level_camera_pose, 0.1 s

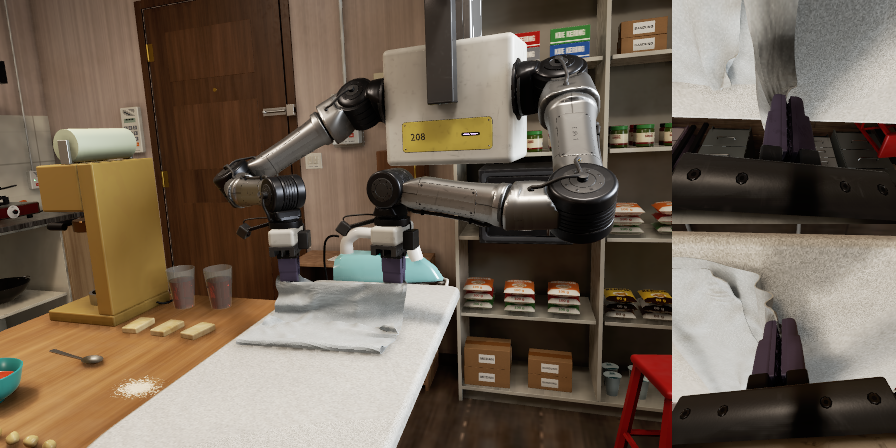R -115 282 1038, 0 100 0, 16 0 99, 2. L 97 277 966, -1 100 0, 49 0 87, 2. Base. Camera 1248, -1 17 99, 100 6 0
R471570509500600500516500599002 L524569491499600500549500587002 B500500500

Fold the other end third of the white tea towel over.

R468570501500600500537500593000 L521569482499600500529500596000
